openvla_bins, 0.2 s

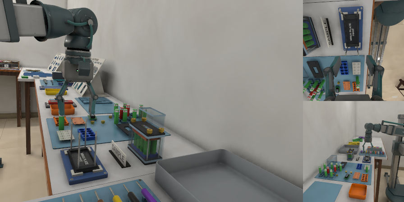R -204 25 572, -9 98 19, -87 2 -50, 66. Base. Camera 1086, 9 -98 -19

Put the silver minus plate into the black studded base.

108 131 158 128 129 129 175 128 128 128
